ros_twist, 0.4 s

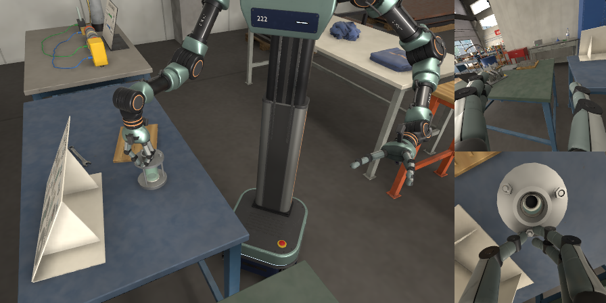R 550 -355 128, 1 0 -100, -19 98 0, 7, tips 0 -13 147, 12 12 147, -12 10 146. L 467 381 247, 91 -40 -7, -41 -87 -28, 126, tips 0 75 145, 12 -74 147, -12 -74 147. Base. Camera 1235 228 808, -75 -29 -60, -36 93 0

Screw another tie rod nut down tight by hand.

right_twist: {linear: {x: 0.000, y: -0.009, z: -0.003}, angular: {x: 0.00, y: 0.00, z: -1.81}}
right_gripper: {position: 0.000}
right_thumb: {thumb_x: 0.000, thumb_y: 0.018, thumb_z: -0.011}
right_index: {index_x: 0.000, index_y: -0.015, index_z: -0.004}
right_middle: {middle_x: 0.000, middle_y: 0.000, middle_z: 0.000}
left_twist: {linear: {x: 0.000, y: 0.000, z: 0.000}, angular: {x: 0.00, y: 0.00, z: 0.00}}
left_gripper: {position: 0.126}
left_thumb: {thumb_x: 0.000, thumb_y: 0.000, thumb_z: 0.000}
left_index: {index_x: 0.000, index_y: 0.000, index_z: 0.000}
left_middle: {middle_x: 0.000, middle_y: 0.000, middle_z: 0.000}
cmd_vel: {linear: {x: 0.000, y: 0.000}, angular: {z: 0.000}}
